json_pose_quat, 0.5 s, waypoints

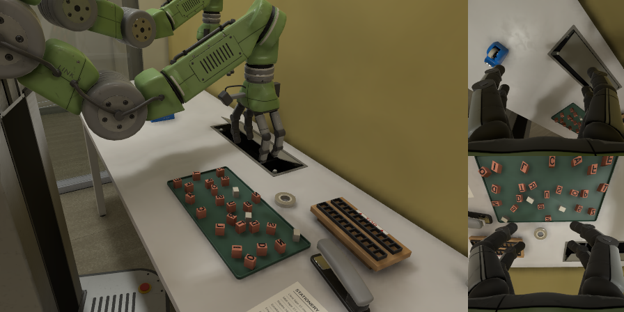R 437 -87 178, 5 2 -100, -34 94 0, 84, tips 18 -53 147, 18 46 147, -18 46 147, -18 -46 147. L 409 422 221, 0 0 -100, 86 -50 0, 126, tips 18 74 147, 18 -74 147, -18 -74 147, -18 74 147. Base. Camera 233 -716 504, 21 85 -48, 98 -21 6
{"right": {"position": [0.437, -0.087, 0.178], "rotation": [0.025, -0.172, 0.985, 0.004], "gripper": 0.084, "thumb": [0.018, -0.053, 0.147], "index": [0.018, 0.046, 0.147], "middle": [-0.018, 0.046, 0.147], "ring": [-0.018, -0.046, 0.147]}, "left": {"position": [0.409, 0.422, 0.221], "rotation": [0.000, -0.867, -0.499, 0.001], "gripper": 0.126, "thumb": [0.018, 0.074, 0.147], "index": [0.018, -0.074, 0.147], "middle": [-0.018, -0.074, 0.147], "ring": [-0.018, 0.074, 0.147]}, "base": [0.000, 0.000, 0.000]}

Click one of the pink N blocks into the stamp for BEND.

{"right": {"position": [0.444, -0.082, 0.166], "rotation": [0.067, -0.181, 0.981, 0.013], "gripper": 0.047, "thumb": [0.018, -0.036, 0.147], "index": [0.018, 0.024, 0.147], "middle": [-0.018, 0.024, 0.147], "ring": [-0.018, -0.024, 0.147]}}
